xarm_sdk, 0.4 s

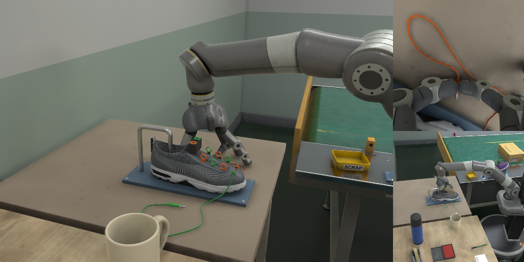R 715 5 6, -6 -7 -100, -65 -75 9, 0, tips 0 -13 157, 30 104 172, 0 8 160, -30 104 172. Camera 279 761 452, 49 -79 -37, -85 -53 1
arm.set_servo_cartesian([714.8, 5.2, 6.5, 174.7, 0.0, -40.8])
arm.set_gripper_position(0)
arm.move_thumb(0.0, -12.9, 157.5)
arm.move_index(30.3, 104.1, 171.9)
arm.move_middle(0.0, 8.2, 159.9)
arm.move_ring(-30.3, 104.1, 171.8)

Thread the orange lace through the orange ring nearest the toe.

arm.set_servo_cartesian([686.6, -40.8, 13.4, 174.7, 0.0, -28.0])
arm.move_thumb(0.0, -6.8, 154.0)
arm.move_index(30.3, 98.4, 175.3)
arm.move_middle(0.0, -2.6, 153.6)
arm.move_ring(-30.3, 98.4, 175.3)
